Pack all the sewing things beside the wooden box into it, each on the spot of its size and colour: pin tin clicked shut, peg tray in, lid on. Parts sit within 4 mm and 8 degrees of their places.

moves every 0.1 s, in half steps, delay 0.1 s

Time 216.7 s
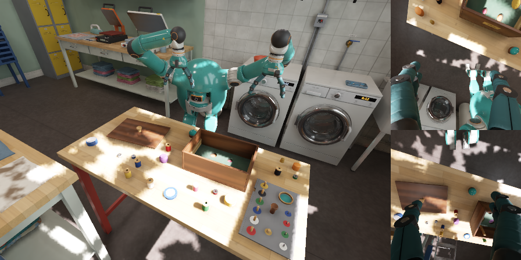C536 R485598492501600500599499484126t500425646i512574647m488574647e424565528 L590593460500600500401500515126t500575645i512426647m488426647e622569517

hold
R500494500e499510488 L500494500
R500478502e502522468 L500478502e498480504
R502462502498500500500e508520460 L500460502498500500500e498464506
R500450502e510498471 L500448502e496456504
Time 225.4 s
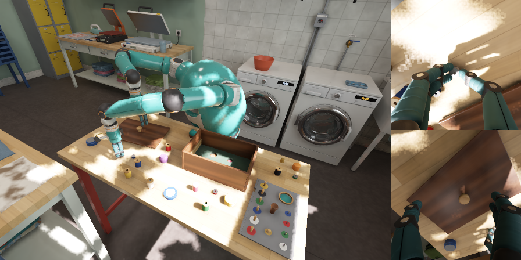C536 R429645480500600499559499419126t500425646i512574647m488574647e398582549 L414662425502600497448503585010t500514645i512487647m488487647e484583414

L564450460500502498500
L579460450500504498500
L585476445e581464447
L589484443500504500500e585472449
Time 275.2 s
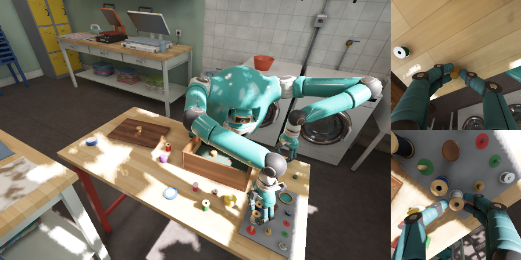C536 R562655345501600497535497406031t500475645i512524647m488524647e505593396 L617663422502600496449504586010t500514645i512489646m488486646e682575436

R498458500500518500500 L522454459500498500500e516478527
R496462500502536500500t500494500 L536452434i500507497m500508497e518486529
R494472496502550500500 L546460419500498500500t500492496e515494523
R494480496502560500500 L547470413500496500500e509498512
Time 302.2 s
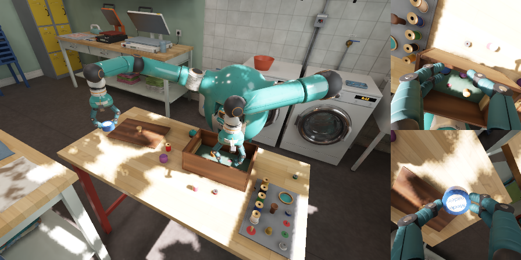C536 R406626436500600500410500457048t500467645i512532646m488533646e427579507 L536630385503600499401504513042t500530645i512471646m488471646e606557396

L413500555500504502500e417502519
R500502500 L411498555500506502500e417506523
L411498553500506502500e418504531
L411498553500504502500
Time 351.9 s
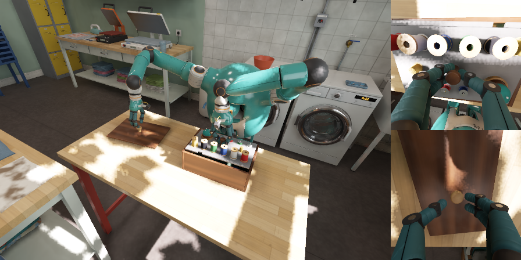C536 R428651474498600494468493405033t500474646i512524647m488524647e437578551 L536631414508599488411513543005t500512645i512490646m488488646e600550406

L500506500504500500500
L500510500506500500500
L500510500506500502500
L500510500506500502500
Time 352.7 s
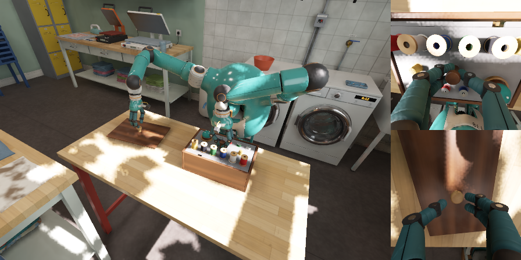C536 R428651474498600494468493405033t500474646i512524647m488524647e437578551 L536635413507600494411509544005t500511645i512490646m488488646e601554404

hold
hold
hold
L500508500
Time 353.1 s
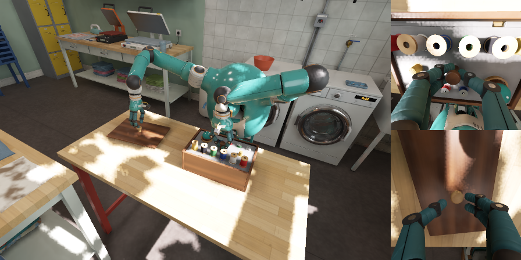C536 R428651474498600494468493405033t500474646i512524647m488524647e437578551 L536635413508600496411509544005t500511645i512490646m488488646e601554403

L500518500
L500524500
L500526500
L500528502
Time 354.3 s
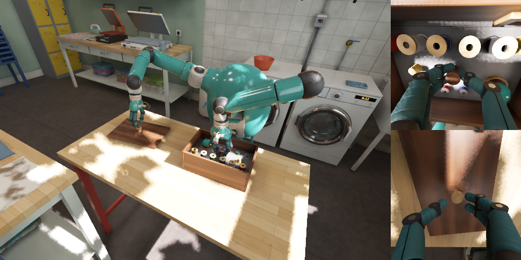C536 R428651474498600493468493405033t500474646i512524647m488524647e437578552 L536647413508600495411509544005t500511645i512490646m488488646e598559401

hold
R500516500
R502532498
R502534498
R500528500
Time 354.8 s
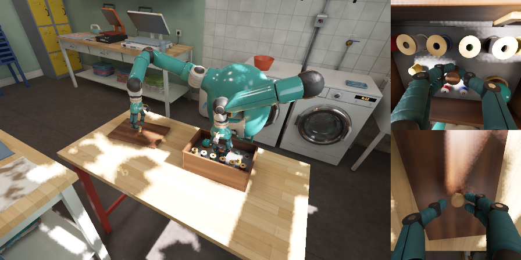C536 R429655474498600494468493405033t500474646i512524647m488524647e436579551 L536647413508600495411509544005t500511645i512490646m488488646e598559401

R500522502
R500514500
R500506500
R500502500
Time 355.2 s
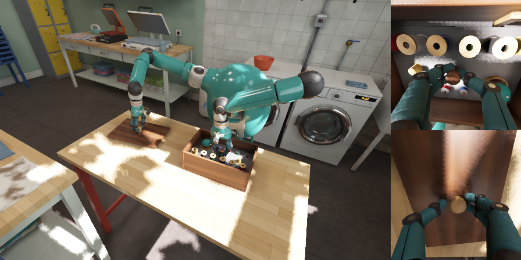C536 R429659474498600494468493405033t500474646i512524647m488524647e436580550 L536647413508600495411509544005t500511645i512490646m488488646e598559401

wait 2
Rt500506500i500494500m500494500 L500504500t500488494i500510496m500511495
R500502500 Lt500501500i500501500m500501500
Rt500506500i500494500 Lt500502500i500499500m500499500
Rt500506500i500494500m500494500 Lt500502500i500497500m500497500
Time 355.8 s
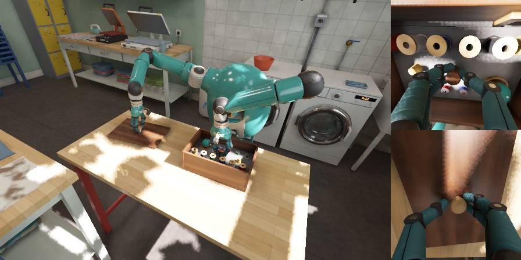C536 R429659474498600493468493405025t500478646i512521647m488521647e436580550 L536647413508600495411509544007t500513645i512489646m488488646e598559401

Rt500505500i500494500m500494500 L500502500t500503500i500496500m500496500
Rt500506500i500494500m500497500 L500498500t500507500i500491500m500493500
Rt500506500i500499500m500500499 L500486500t500508500i500491500m500492500
Rt500505498i500495498m500494498 L500474500t500505500i500494500m500495500
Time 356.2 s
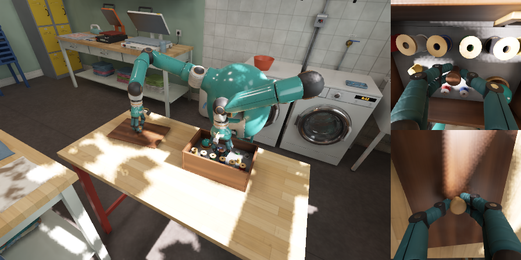C536 R429660474498600494468493405014t500484646i512515647m488516647e436580550 L536647413508600496411509544016t500517645i512485646m488483646e598559401

Rt500515492i500487494m500485494 L500462500
Rt500523487i500479491m500478491 L504454498
R500498498t500524486i500480490m500478490 L522454495
R500494498i500481491m500478490 L548458491500500502500
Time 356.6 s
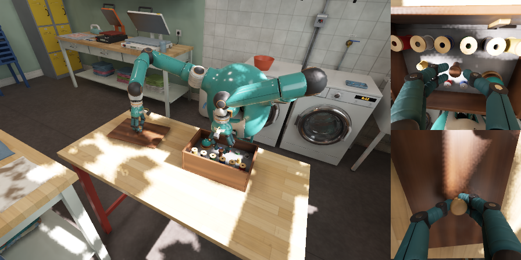C536 R429660474498600494468493405007t500488644i512512646m488514646e436580550 L536639413508600495411509544027t500522645i512479646m488478646e601556403

R502482498t500522488i500482492 L577468484e588486503
R504464498 L597480479502500502500e606494504
R514444495 L605490478e616508506
R523426489 L607498478502500502500e619518511
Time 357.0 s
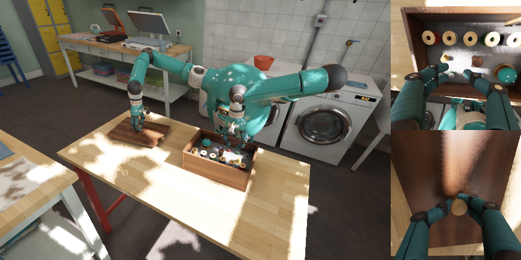C536 R429657474498600494468493405006t500489644i512511645m488514646e436579550 L551632409506600496411507544027t500522645i512479646m488478646e619554403

R539424480 L607504478
R554426471500502502500 L607502478502500502500
R570438466 L607506478
R576448462500504500500 L607506478500500502500
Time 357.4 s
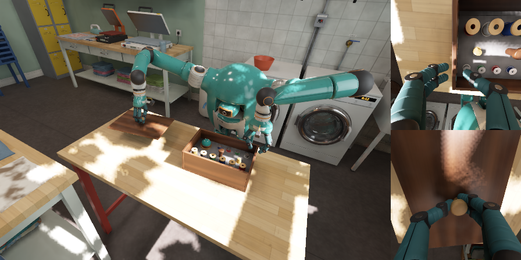C536 R437641470497600493468493406006t500489644i512511646m488514646e436578548 L575632405504600497410505544027t500522645i512479646m488478646e646560407

R582458459e489494441 L607504478500500502500
R584466459500502500500e490492432 L605504478
R586472457500502500500e494490422 L605508478502500500500
R586478457500504498500e497490418 L605510478502500502500
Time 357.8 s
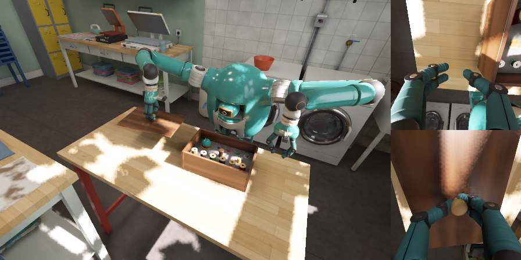C536 R455631461497600493466493406006t500489644i512511646m488514646e433577536 L598633400502600498410503544027t500522645i512479646m488478646e669572418

R586478457500504500500e501492414 L605514476
R586480457e509486409 L601518478500500502500
R588480455500502500500 L587524483
R588478455500504500500 L565526486502500500500
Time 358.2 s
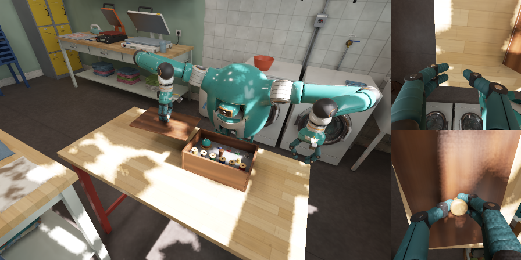C536 R474627452497600494464493407006t500489644i512511646m488514646e434575517 L621637395500600499410500544027t500522645i512479646m488478646e685585434

R588480457500504498500 L541528490
R586480455 L522526495
R588480455498502500500e545478413 L510522497
R588480457498504500500e553476417 L502516500
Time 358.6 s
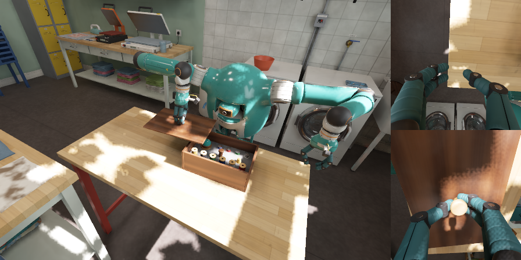C536 R493623442497600494462494408006t500489644i512511646m488514646e440572496 L631642393500600500410500544027t500522645i512479646m488478646e688589441

R588482457500504500500e556482421
R588486457e562482424
R588492457500502500500e566484430 L500500500
R586498457498504500500e570490434
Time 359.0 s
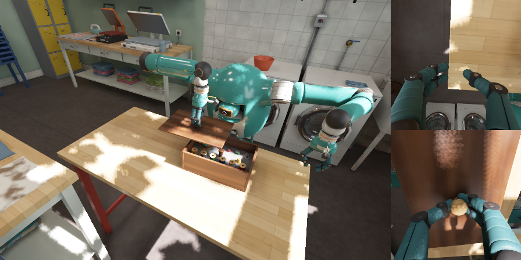C536 R513620432497600495459494409006t500489644i512511646m488514646e453567478 L632645393500600500410500544027t500522645i512479646m488478646e688589441

R576508462e563498444
R562516468498502500500e550504457
R543522478e534508470
R523524489e517510483
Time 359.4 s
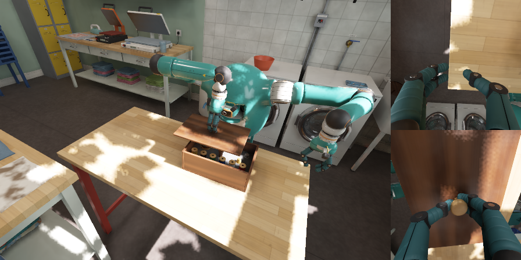C536 R530622424496600494457493410006t500489644i512511646m488514646e467567465 L632645393500600500410500544027t500522645i512479646m488478646e688589441

R510520495e504512492
R504514500e500508496
R502510500t500521489m500477490e500504498
R500506500e500500500
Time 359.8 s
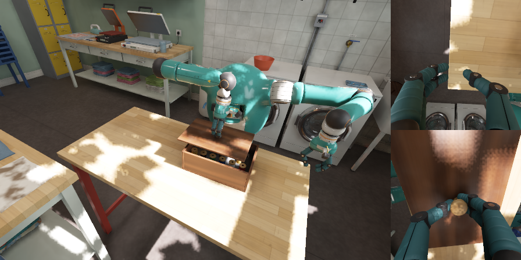C536 R533626422497600494457493410006t500489644i512511646m488514646e469569462 L632645393500600500410500544027t500522645i512479646m488478646e688589441

R500502500
R500498500
hold
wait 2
R506504492504500500500
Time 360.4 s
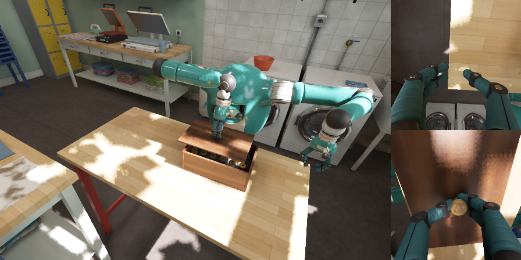C536 R533628422497600494457493410006t500489644i512511646m488514646e469569462 L632645393500600500410500544027t500522645i512479646m488478646e688589441

R511510483508498500500
R513512479508498500500
R513508477506498502500
R513506479
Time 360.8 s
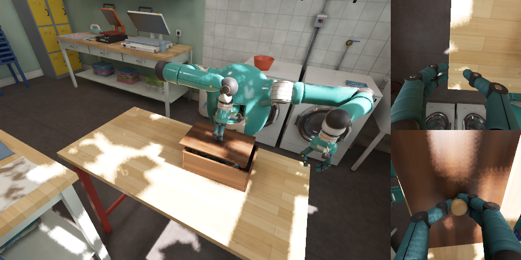C536 R535630419497600498458497409006t500489644i512511646m488514646e473571459 L632645393500600500410500544027t500522645i512479646m488478646e688589441

R511506481500500500500
R509504483
R505502484
R505500486
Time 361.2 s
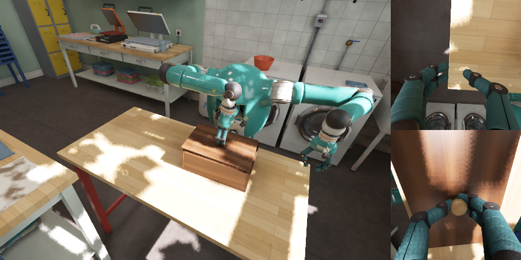C536 R537631415496600500458498409006t500489644i512511646m488514646e477573456 L632645393500600500410500544027t500522645i512479646m488478646e688589441

R505500490
R502502494498500500500
R500504498496500500500
R498504498494500498500
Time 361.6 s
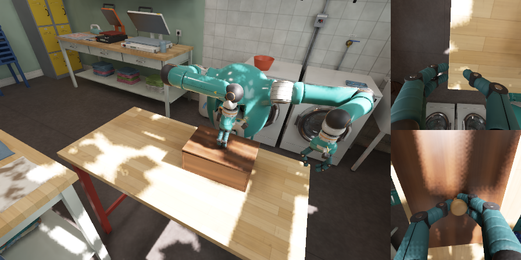C536 R538632413496600500459498409006t500489644i512510645m488514646e478573455 L632645393500600500410500544027t500522645i512479646m488478646e688589441

R498506498494500498500
R498506500
R498506500496502500500
R498506502496502500500
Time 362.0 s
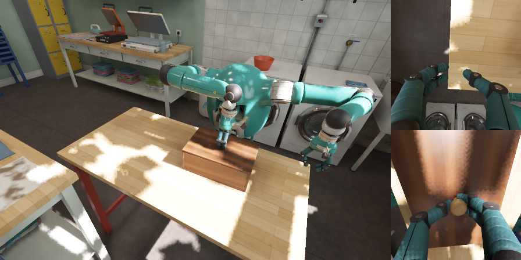C536 R538633413497600496459495409006t500489644i512510645m488513646e477574456 L632645393500600500410500544027t500522645i512479646m488478646e688589441

R498504502
hold
R498504502
hold
hold
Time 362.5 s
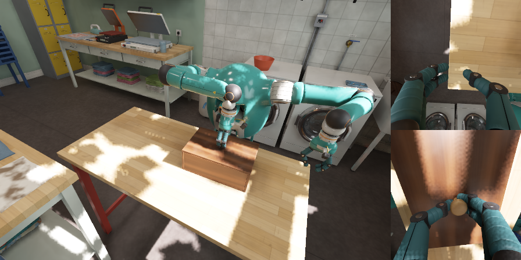C536 R538634414497600494458494409006t500489644i512510646m488513646e476574456 L632645393500600500410500544027t500522645i512479646m488478646e688589441

R498506500t500516492i500487494m500482492
R498508500t500506498i500495499m500494498
Rt500499500i500501500m500501500
R498506500t500498500i500502500m500502500
Rt500496501i500503500m500503500
R498502500t500495501i500504500m500503500
R500492500t500484502i500515500m500513500
R500480500t500477502i500520500m500515500
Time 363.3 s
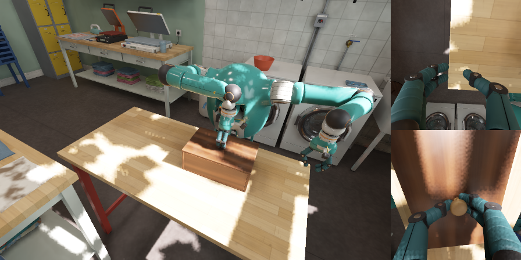C536 R538634414497600494458493409012t500487643i512514646m488517646e476574456 L632645393500600500410500544027t500522645i512479646m488478646e688589441

R500466502t500483501i500514500m500511500
R500456504t500494500i500506500m500505500e503472510
R499450514m500501500
R496446530t500502500
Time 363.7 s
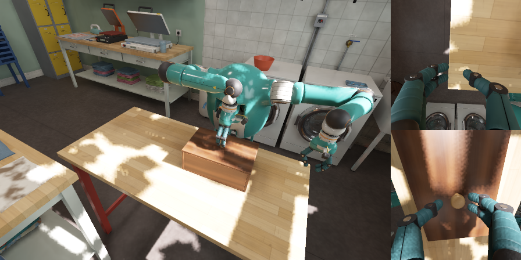C536 R538627414497600494458494409047t500467645i512531646m488530647e476570457 L632645393500600500410500544027t500522645i512479646m488478646e688589441

R495444550
R493448562
R493464560
R495484550
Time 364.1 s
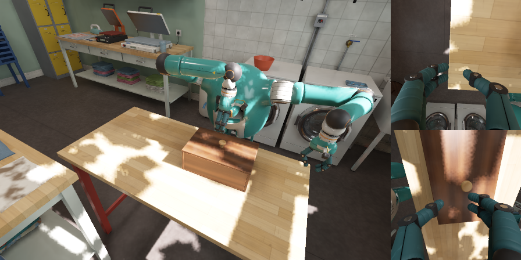C536 R537616424497600494458493409045t500468645i512531646m488531647e473563463 L632645393500600500410500544027t500522645i512479646m488478646e688589441

R498504532
R499516516
R498520504
R500516500
